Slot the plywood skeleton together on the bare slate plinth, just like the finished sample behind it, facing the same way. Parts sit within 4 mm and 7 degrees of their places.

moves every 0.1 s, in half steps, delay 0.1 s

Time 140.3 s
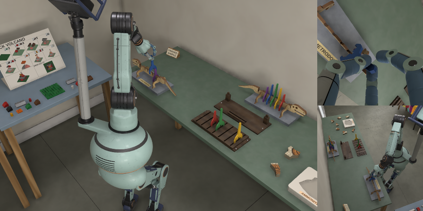C539 R470775706543586528586471458009t500494646i516509647m491509645e444672617

hold
hold
R500500500
hold
R500504500
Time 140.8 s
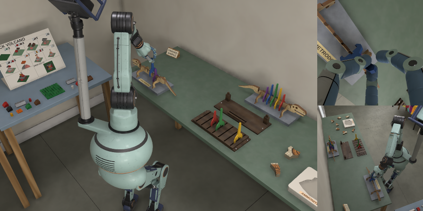C539 R470779706543586528586471458009t500494646i516509647m491509645e444673619

R500510500500498500500
R500510500
R500506500
R500506500
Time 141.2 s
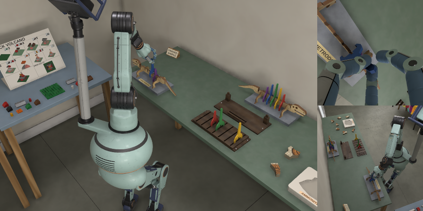C539 R470780706543586529586471458009t500494646i516509647m491509645e444673619

R500510500
R500514500
R499516502
R499518502
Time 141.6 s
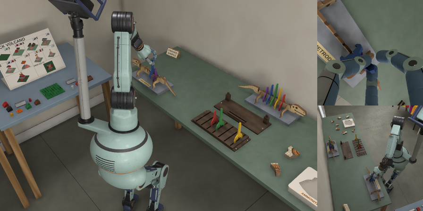C539 R470783706543586529586471458009t500494646i516509647m491509645e444673621

R498518499
R501518498
R500516500
R500512500
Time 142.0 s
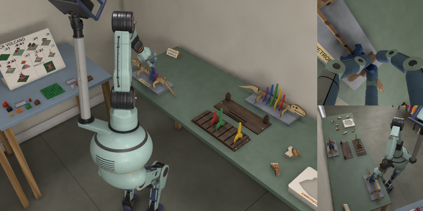C539 R470787706543586529586471458009t500494646i516509647m491509645e444674623

R500508500
hold
hold
Rt500498501m503495498
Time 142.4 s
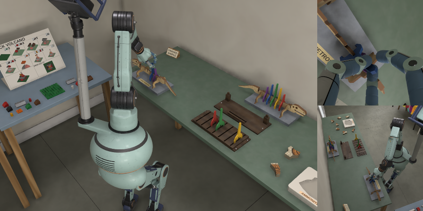C539 R470788706543586529586471458009t500494646i516509647m491509645e444675625

Rt500499500m501498499
Ri501501500m499501500
Rt500498499i503502500m497502500
Rt500497499i504502500m495503500
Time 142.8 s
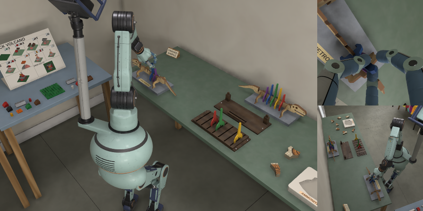C539 R470788706543586529586471458011t500492646i517510647m491510645e444675625

Ri501500500
Rt500493501i497498500m498500501
Rt500493501m499498501
Rt500494501i497499500m499497501
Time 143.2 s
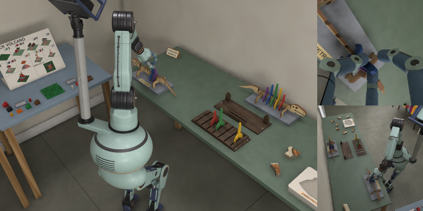C539 R470788706543586529586471458018t500487646i518510647m487512645e444675625

Rm498498501
Rt500498500
hold
hold
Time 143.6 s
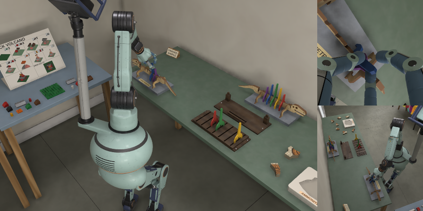C539 R470788706543586529586471458020t500482646i516509647m485509646e444675625

hold
hold
hold
hold
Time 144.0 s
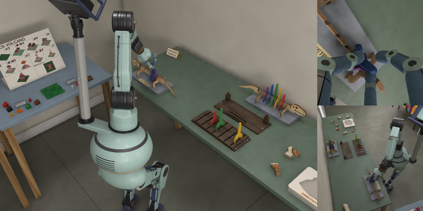C539 R470788706543586529586471458020t500482646i516509647m485509646e444675625

R500482500t500499500i501500500m499500500
R501460498
R504438495
R512430490m499500500
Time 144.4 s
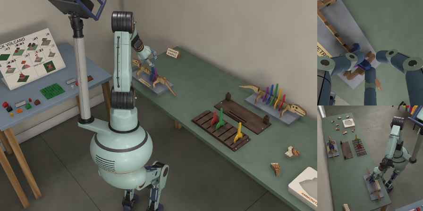C539 R470782706543586529586471458021t500481646i516509647m484509646e444674622

R532440478
R552460464
R571482448
R583496437
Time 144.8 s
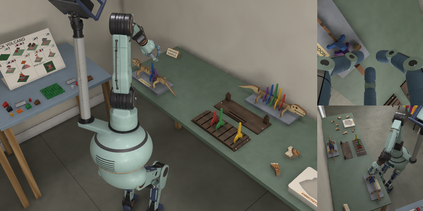C539 R478771700542586529586471459022t500481646i517509647m484509646e444671610

R589504435
R591504434498502499500
R589504433
R590504431
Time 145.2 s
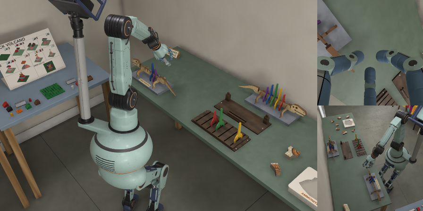C539 R498772686542586529586472458022t500481646i517509647m484509646e441670603

R587504428
R586502425
R580502423499502497500
R578504418
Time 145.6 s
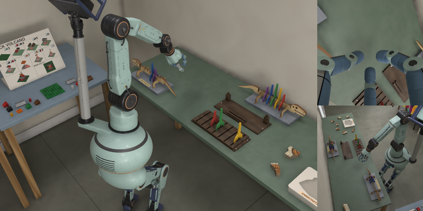C539 R516773670542586529586472457022t500481646i517509647m484509646e438669602

R575504415
R572504410
R567506408
R564506404
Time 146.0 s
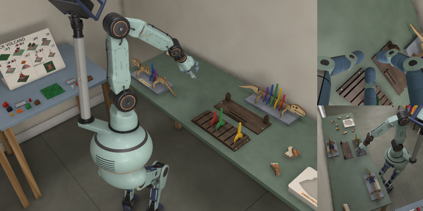C539 R532773652543586529586471457022t500481646i517509647m484509646e438670606

R558504402499500497500
R554504403
R550504401
R547506398
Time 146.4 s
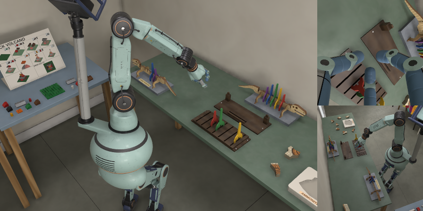C539 R544774631544585529585471457022t500481646i517509647m484509646e444671609

R545506397498502499500
R545504397
R544504399
R543504403
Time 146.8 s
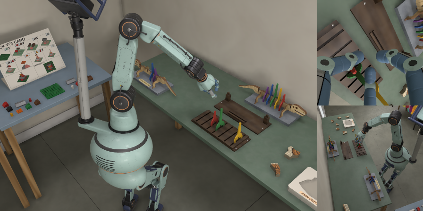C539 R554775608544585529585471456022t500481646i517509647m484509646e455672607

R535506417
R527508435
R517516461
R509524482
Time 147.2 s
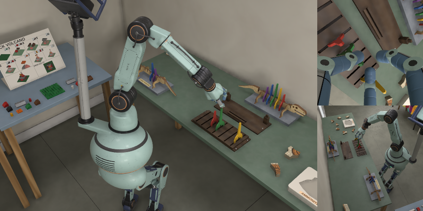C539 R562776592544585529585470456022t500481646i517509647m484509646e466674602

R502518494
hold
hold
hold
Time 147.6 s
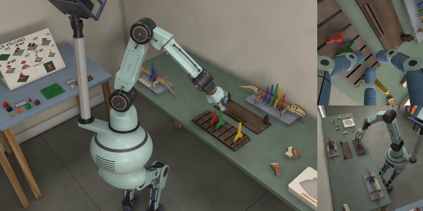C539 R562779591544585528585470456022t500481646i517509647m484509646e469675601

R502512501
R502522501
R500526500
R499526502501502498500
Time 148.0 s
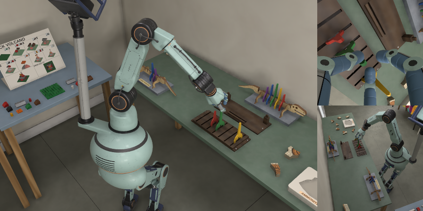C539 R562782591545585528585470456022t500481646i517509647m484509646e470676600

R499528502
R500524500
R500514500
hold
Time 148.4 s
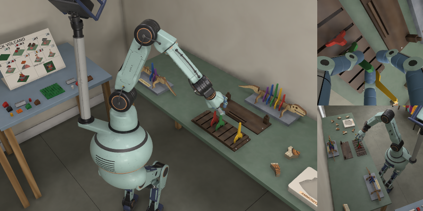C539 R562787591545585528584470455022t500481646i517509647m484509646e473677600

hold
hold
Rt500504501m505497498
hold
Rt500504501m505497498
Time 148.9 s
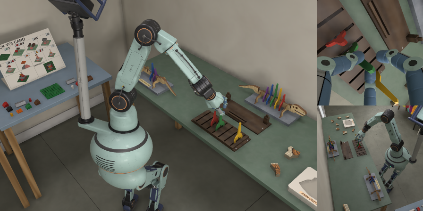C539 R562788591545585528584470455020t500483647i517509647m485508646e474677600

Rt500504501m505497499
Rt500505500m505497499
Rt500506499m505497499
Rt500506498m505497498
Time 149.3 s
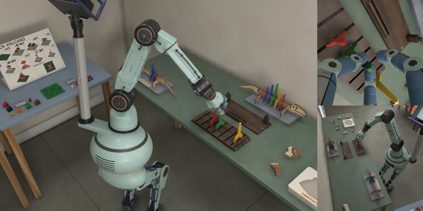C539 R562788591545585528584470455012t500487648i517509647m491505645e474677600

Rt500508497m506496497
Rt500509497
Rt500509497
Rt500509496
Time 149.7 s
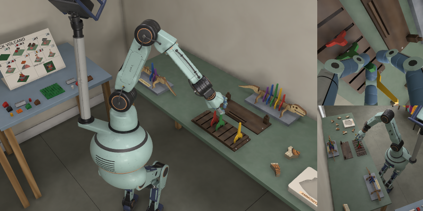C539 R562788591545585528584470455010t500491647i517509647m492507645e474677600

hold
R500498500t500508495
R500488500
R500478500
R500472500
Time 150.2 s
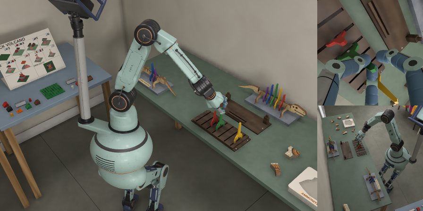C539 R562787591545585528584470455009t500492647i517509647m492508645e473677600

R500474500
R500484500
hold
hold
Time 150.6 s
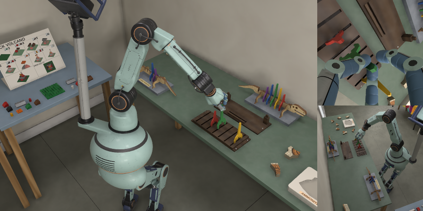C539 R562782591545585528584469455009t500493646i517509647m493508645e470676600

R500500500
R500496500
R500480500
R500460500
R500434500
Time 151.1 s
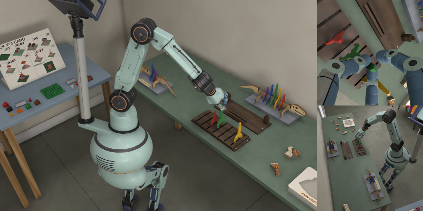C539 R562780591545585528584470455009t500493646i517509647m493508645e469675601

R499414504
R496410518
R491418535
R488438562
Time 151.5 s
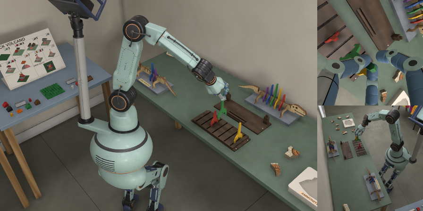C539 R562763592545585528584469455009t500493646i517509647m493508645e460673603

R482462583502500501500
R478482599
R478492605
R476496609502500501500
